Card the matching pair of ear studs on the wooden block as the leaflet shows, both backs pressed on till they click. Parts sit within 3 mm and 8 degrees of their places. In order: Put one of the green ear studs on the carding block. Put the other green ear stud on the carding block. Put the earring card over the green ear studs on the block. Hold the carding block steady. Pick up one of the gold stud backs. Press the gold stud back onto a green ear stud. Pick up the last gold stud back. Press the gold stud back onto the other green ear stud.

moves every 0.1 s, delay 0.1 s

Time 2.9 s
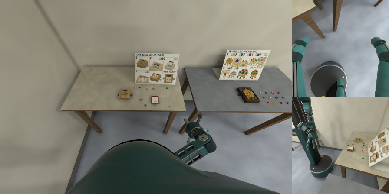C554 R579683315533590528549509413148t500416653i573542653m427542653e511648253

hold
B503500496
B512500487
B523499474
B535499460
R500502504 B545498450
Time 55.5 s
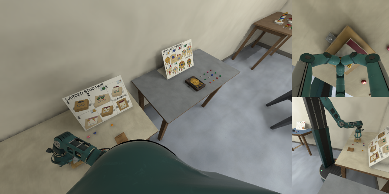C554 R384702277499600500570501571004t500489636i509505636m491505636e457637263

R500504500
hold
Rm503497497
Rm503497497
Rm503497497
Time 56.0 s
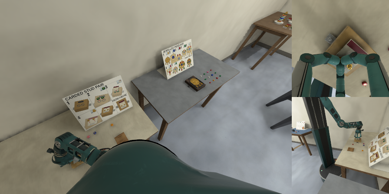C554 R384703277499600500570501571004t500489636i509505636m491505636e456637263

R500502500t500504497i495497497m505495496
R500504500t500509493i489493491m511492490
R501506500t500514489i483490484m517489483
R501508500500500499500t500515488i482489483m519488482
R501511500m519488482
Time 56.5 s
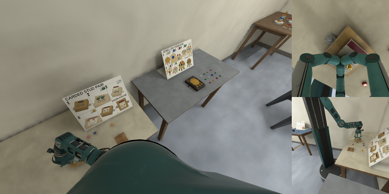C554 R383703277499600500570501571004t500490636i509505636m491505636e456637264

R501512500m519488482
R501513500i481489483m519489483
hold
hold
hold
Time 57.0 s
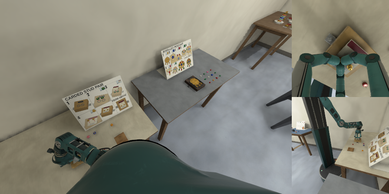C554 R382703277499600500570501571005t500490635i509505635m490506635e454636264

R500507500
R500502500
R500499500
R500498500
R501498500
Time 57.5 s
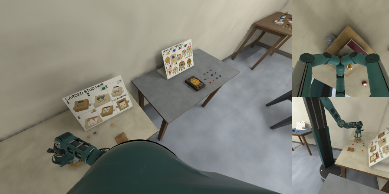C554 R384703277500600500570500571004t500490636i509505636m491505636e457637263

hold
hold
hold
hold
hold
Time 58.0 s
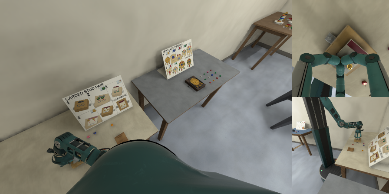C554 R384702277500600500570500571004t500490636i509505636m491505636e456637263

hold
hold
R500501500t500512491i484491486m516491486
Rt500505497i493496495m507496495
R500494500t500499500i501500500m499500500
R502487500500500501500
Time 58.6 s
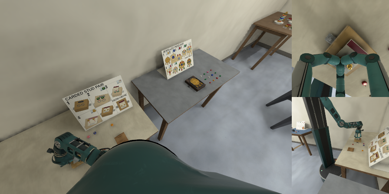C554 R384703277500600500570500571004t500490636i509505636m491505636e456637263

R505482499501500505500t500498500i502501500m498501500
R508479498503500509500t500497500i503502500m497502500
R511476497504500513500t500492500i508504500m493504500
R513476496505500517500t500487501i512507500m489507500
R515476496505500519500t500484501i515508500m485508500
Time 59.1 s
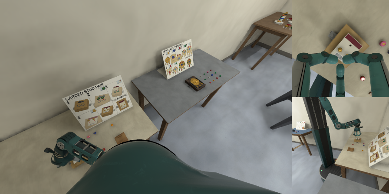C554 R387692276484599504569508572016t500483636i514508636m486508636e466642260

R516477495505500519500t500488501
R517477496505500519500
R517478495505500519500
R517480495505500518500t500499499
R517482495505500517500t500500499
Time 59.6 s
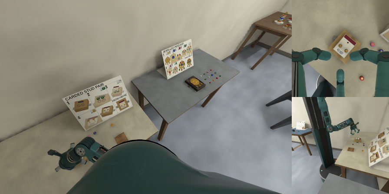C554 R395679274452587513564525573046t500469637i527516636m473516636e488649250

R515485496503500512500
R512489497502500506500
R507495499
R502499500500500501500
hold
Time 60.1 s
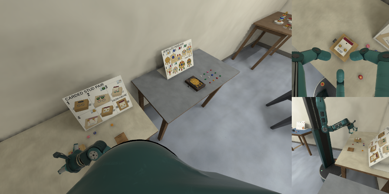C554 R401673272439578517559530574046t500469636i527516636m473516636e501649243

hold
hold
hold
hold
hold
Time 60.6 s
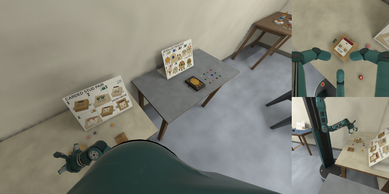C554 R401673272439578516559531574046t500469636i527516636m473516636e501649243

hold
hold
hold
hold
hold
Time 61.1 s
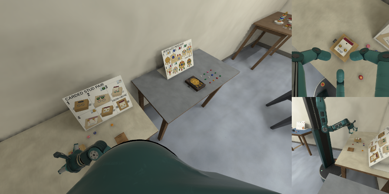C554 R401673272439578516559531574046t500469636i527516636m473516636e501649243

done
